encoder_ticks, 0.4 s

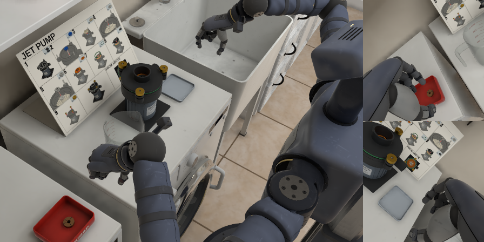R joints 106 70 -90 125 76 -74 49, 486 -258 218, 1 0 -100, 99 14 1, 34, tips 15 13 125, 15 80 125, 6 43 74, -10 40 66, -21 39 60. L joints 87 80 -67 127 74 -80 47, 462 321 217, 0 0 -100, -100 0 0, 25, tips 14 -19 125, 15 -74 125, 7 -43 74, -10 -40 66, -22 -39 60. Torso joints 671. Base. Camera 118 760 1059, 26 -61 -75, -87 -49 11
3256,2847,1025,3466,2910,1208,2605,34,15,13,125,15,80,125,6,43,74,-10,40,66,-21,39,60,3032,2960,1280,3495,2892,1139,2585,25,14,-19,125,15,-74,125,7,-43,74,-10,-40,66,-22,-39,60,671,0,0,2048

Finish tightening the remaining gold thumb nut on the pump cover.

3250,2956,1039,3492,2903,1181,2599,34,15,13,125,15,81,125,6,43,74,-10,40,66,-21,40,60,3032,2960,1280,3494,2891,1139,2585,26,15,-19,125,15,-74,125,7,-43,74,-10,-41,66,-21,-39,60,671,0,0,2048
